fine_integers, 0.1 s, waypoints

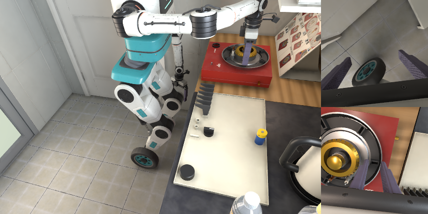R 523 -37 900, 0 -1 -100, 1 -100 1, 32. L 100 318 288, -2 -6 -100, 88 -48 1, 128. Base. Camera 463 -1016 1512, -27 67 -69, 95 30 -8
52251,-3682,89991,31360,234,73,3217,10017,31849,28792,26643,15883,-803,12800,0,0,0

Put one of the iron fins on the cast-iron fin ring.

51276,-5975,91390,31380,233,147,1717,10100,31840,28785,26541,16014,-832,12800,-7,-2,3
